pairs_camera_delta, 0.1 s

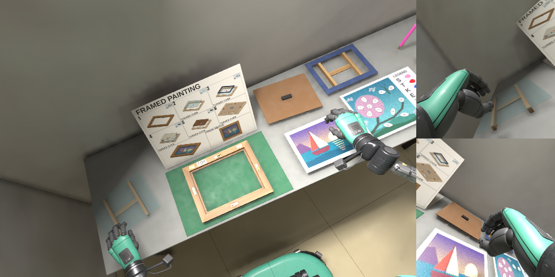R 419 -45 879, -1 -5 100, -33 -94 -5, 14, tips 16 35 122, 21 62 124, 4 64 125, -12 65 122, -28 67 109. L -285 319 899, -30 -22 93, 53 78 35, 20, tips 15 -29 124, 21 -64 126, 4 -64 125, -12 -65 122, -27 -67 109. Base. Camera 1009, -15 -39 -91

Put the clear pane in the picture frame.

R: position x=+0 y=+0 z=+0 grip=+2 thumb thumb_x=+0 thumb_y=+1 thumb_z=+0 index index_x=+0 index_y=+0 index_z=+1 middle middle_x=+0 middle_y=-1 middle_z=+0 ring ring_x=+0 ring_y=+0 ring_z=+0 little little_x=+0 little_y=+0 little_z=+0 | L: position x=+10 y=+8 z=+37 rotation rx=+1.6 ry=-1.3 rz=+0.3 grip=-1 thumb thumb_x=+0 thumb_y=+0 thumb_z=+0 index index_x=+0 index_y=+0 index_z=+0 middle middle_x=+0 middle_y=+0 middle_z=+0 ring ring_x=+0 ring_y=+0 ring_z=+0 little little_x=+0 little_y=+0 little_z=+0 | base forward=+0 left=+0 turn_left=+0.0
